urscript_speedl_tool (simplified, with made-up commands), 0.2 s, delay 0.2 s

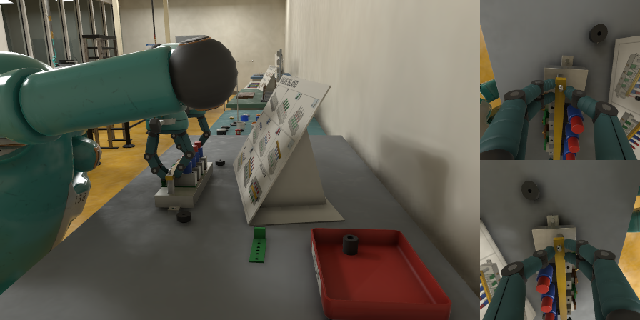R -157 241 786, 0 100 1, -100 0 9, 11, tips 0 -15 145, 12 13 147, -12 13 146. L -139 241 1003, 0 100 -1, 100 0 -9, 11, tips 0 15 145, 12 -13 146, -12 -13 147. Base. Camera 317, 0 27 96, 100 2 0

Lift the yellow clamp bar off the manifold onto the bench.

right: speedl(in_tool([0.009, -0.003, -0.157, 0.00, 0.00, 0.04]), a=5)
right: rq_move(255)
right: set_thumb([0.000, 0.000, 0.000])
right: set_index([0.000, 0.000, 0.000])
right: set_middle([0.000, 0.000, 0.000])
left: speedl(in_tool([-0.015, 0.014, -0.161, 0.00, 0.00, 0.05]), a=5)
left: rq_move(255)
left: set_thumb([0.000, 0.000, 0.000])
left: set_index([0.000, 0.006, -0.001])
left: set_middle([0.000, 0.000, 0.000])
set_base([0.000, 0.000, 0.00])
